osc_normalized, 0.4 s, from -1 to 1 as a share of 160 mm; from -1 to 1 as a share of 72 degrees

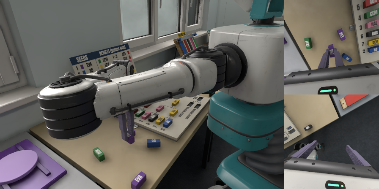R 339 -419 175, 0 0 -100, -19 -98 0, 128. L 269 367 56, 0 0 -100, 27 -96 0, 20. Base. Camera -248 570 488, 80 -42 -43, -48 -88 -4

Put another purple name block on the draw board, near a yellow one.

[0.000, 0.000, 0.000, 0.000, 0.000, 0.000, -1.00, 0.145, -0.531, 0.179, -0.002, -0.003, -0.228, 1.00, 0.000, 0.000, 0.000]
